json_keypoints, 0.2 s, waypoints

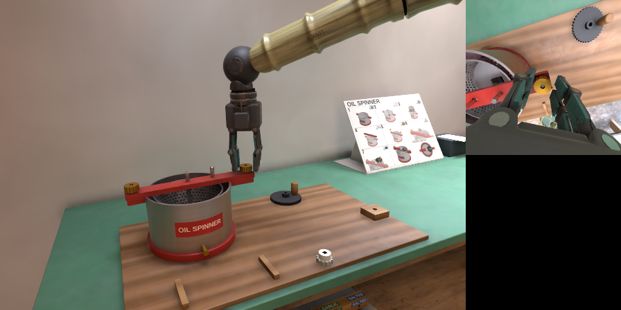R 875 -272 184, 0 -1 -100, -72 -70 1, 39. Camera 300 163 410, 79 -54 -28, -58 -82 -5
{"arm": {"points": [874.9, -271.0, 304.5, 895.9, -251.3, 184.3, 853.7, -292.2, 184.6]}}

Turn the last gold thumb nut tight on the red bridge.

{"arm": {"points": [873.9, -270.9, 303.5, 884.2, -243.9, 183.4, 863.9, -299.1, 183.6]}}
